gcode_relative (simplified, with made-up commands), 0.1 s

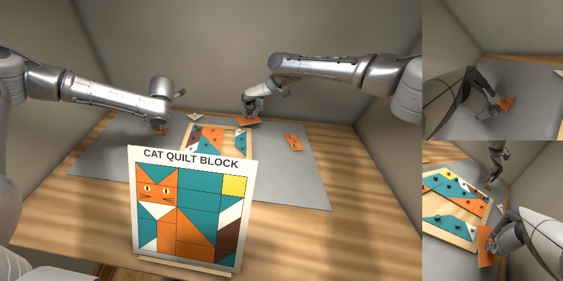R 747 -53 92, 1 -1 -100, 12 99 -1, 0, tips 16 37 134, 17 60 136, 7 47 69, -11 45 61. L 661 325 64, 0 0 -100, -50 -87 0, 11, tips 15 -31 134, 16 -70 135, 7 -47 80, -11 -43 71. Base. Camera 137 13 544, 69 11 -71, 16 -99 0

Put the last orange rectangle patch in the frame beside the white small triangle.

T1 G91 G1 X-10.7 Y9.6 Z0.3 A0.2 B0.0 C8.6 S0.0
T1 M100 (ring) 0.0 1.2 -1.2
T2 G91 G1 X0.0 Y0.0 Z0.0 A0.0 B0.0 C0.0 S10.9
